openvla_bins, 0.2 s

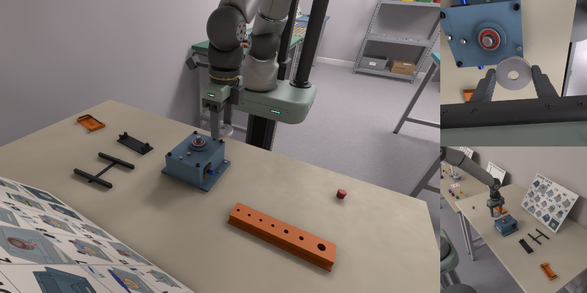R 4 -48 577, -4 81 58, 47 -50 72, 55. Base. Camera 421, 4 -81 -59

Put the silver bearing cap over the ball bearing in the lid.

98 122 120 128 128 128 103 128 128 128
